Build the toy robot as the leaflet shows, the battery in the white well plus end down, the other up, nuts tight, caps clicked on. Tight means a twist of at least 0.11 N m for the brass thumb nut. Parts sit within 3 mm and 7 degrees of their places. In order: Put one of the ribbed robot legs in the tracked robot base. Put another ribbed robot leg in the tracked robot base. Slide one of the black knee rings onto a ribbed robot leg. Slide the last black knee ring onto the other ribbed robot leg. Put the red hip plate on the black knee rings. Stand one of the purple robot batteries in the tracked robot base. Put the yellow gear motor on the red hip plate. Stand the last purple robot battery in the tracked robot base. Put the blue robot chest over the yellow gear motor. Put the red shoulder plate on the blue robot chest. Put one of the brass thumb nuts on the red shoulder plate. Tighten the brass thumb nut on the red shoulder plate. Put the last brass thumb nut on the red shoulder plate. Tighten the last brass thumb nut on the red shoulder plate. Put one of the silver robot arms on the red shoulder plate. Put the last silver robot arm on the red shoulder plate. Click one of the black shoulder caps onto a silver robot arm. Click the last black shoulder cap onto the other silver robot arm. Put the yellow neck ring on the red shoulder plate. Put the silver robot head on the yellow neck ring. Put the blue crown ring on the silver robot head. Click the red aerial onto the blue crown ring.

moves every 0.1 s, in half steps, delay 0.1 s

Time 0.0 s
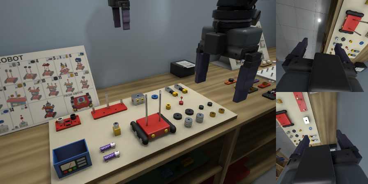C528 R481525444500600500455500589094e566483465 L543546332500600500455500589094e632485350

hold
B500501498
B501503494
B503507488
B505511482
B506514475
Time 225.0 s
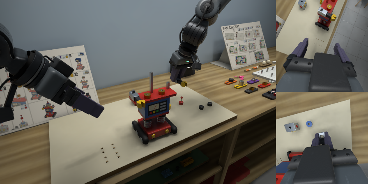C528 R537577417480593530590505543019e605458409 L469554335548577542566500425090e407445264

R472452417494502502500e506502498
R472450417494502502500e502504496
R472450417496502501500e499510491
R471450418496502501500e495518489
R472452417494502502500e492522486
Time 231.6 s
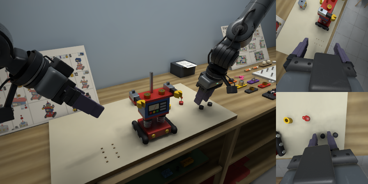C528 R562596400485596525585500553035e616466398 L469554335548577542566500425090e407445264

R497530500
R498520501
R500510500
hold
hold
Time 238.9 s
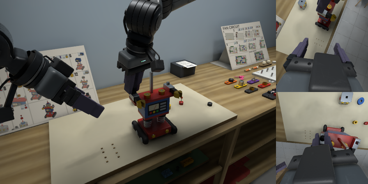C528 R492561365480596521575501567018e579481386 L469554335548577542566500425090e407445264

hold
R502500499
R503494498
R513476491
R533466481499502498500
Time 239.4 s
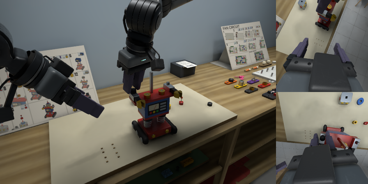C528 R492560365480596521575501567027e579480386 L469554335548577542566500425090e407445264

R565482471498504497500
R586500466496504498500
R598508469495504496500e571492511
R601510480494504495500e572484515
R601508497491504494500e580478519
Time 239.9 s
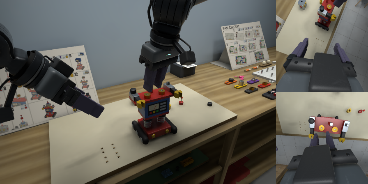C528 R511557358482597519577501564027e595482384 L469554335548577542566500424090e407445264

R600506517491504494500e582468522
R596504532492506496500e583460527
R592502540492506496500e580452526
R591502545495504496500e579444525
R589502549498504497500e577438521
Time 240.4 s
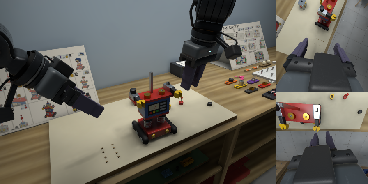C528 R538558362488598512580503560027e617472391 L469554335548577542566500425090e407445264

R588506551498506497500e575438513
R584512553499506498500e570440504
R576526559503504500500e556450499
R562542566504504502500
R545558566505504504500
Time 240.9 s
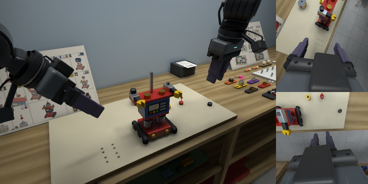C528 R562561377490599512582502557027e637456394 L469555335548577542566500424090e407445264

R530568567508504504500
R520574567510502503500
R513576567510502503508e472524505
R512576565509502506500e466528504
R510572559509502506500e464530498
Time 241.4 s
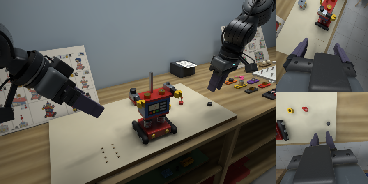C528 R571580396487597519584500554027e635458393 L469555335548577542566500425090e407445264

R510564537507502503500e465534493
R502550520504502502500e471530491
R500526507e487516495
R501506502503500500500
hold
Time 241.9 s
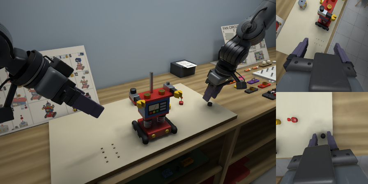C528 R572596405485596524585500553035e627465392 L469554335548577542566500425090e407445264

R502500499500500500500
hold
hold
hold
R498516501
R500532503
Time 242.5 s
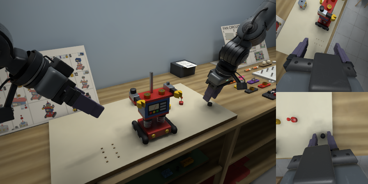C528 R573596405485596525585500553035e628465392 L469554335548577542566500425090e407445264

R499530498
R499520498
R501510502
hold
R502500499
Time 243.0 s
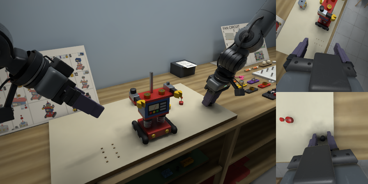C528 R573602406484596525585500553035e624469390 L469554335548577542566500425090e407445264

R502500499500500500474
hold
hold
hold
hold
hold
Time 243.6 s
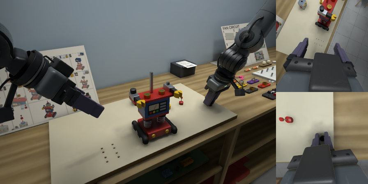C528 R573602406484596525585500553018e624469390 L469554335548577542566500425090e407445264

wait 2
R495476496500498500500
R484452492e522472517
R466442483500494500500
R442440470500488500500
R430440464500486500500
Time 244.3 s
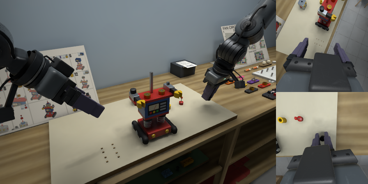C528 R567591402483596524583500556018e627465393 L469554335548577542566500425090e407445264

R429440462500484500500e490490517
R429442462500484500500e482494520
R429442462500486500500e479498515
R428442461500486500500e477502512
R429444459500486500500e473506510
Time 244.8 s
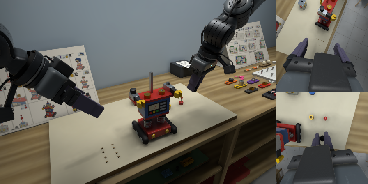C528 R547574392480596522574500568018e624462397 L469554335548577542566500425090e407445264

R431444461500486500500e468510510
R429442462500484500500e464512508
R429442462499484498500e458518503
R433448464499486498500e454522498
R447472471500490500500e459522495
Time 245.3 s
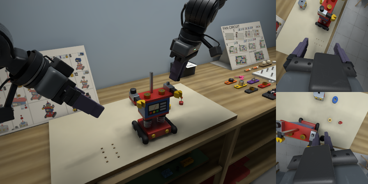C528 R527558381477596519563500578018e615465399 L469554335548577542566500425090e407445264

R465498478500494500500e468516496
R482504488e482508498
Re496502501
hold
hold
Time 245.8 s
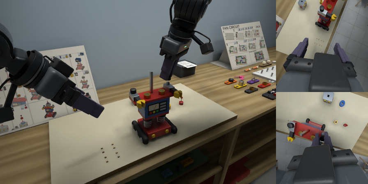C528 R521557378477596518560500580018e608469398 L469555335548577542566500425090e407445264

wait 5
R500504500
R500508500
R500510500
R500512500
R500512500
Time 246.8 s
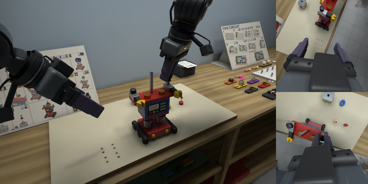C528 R521558378477596518560500580018e608469398 L469554335548577542566500425090e407445264

R500510500500498500500
R500506500
hold
hold
R500504500
